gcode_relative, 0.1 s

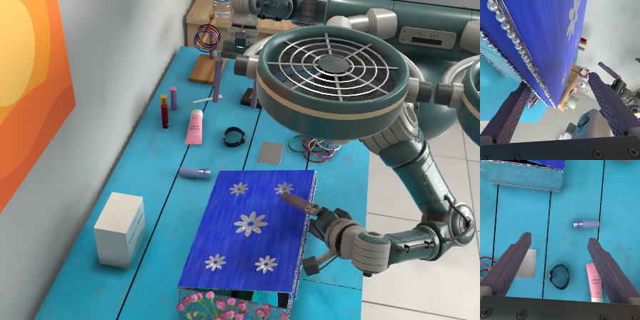R 344 -74 210, 1 42 -91, 100 0 1, 80. L 153 225 176, 58 -70 -42, 58 0 81, 80. Camera 134 1084 1041, 12 -75 -65, -98 -19 4

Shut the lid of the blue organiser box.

T2 G91 G1 X-1.1 Y-0.1 Z-7.1 A0.1 B0.2 C0.0 S79.8
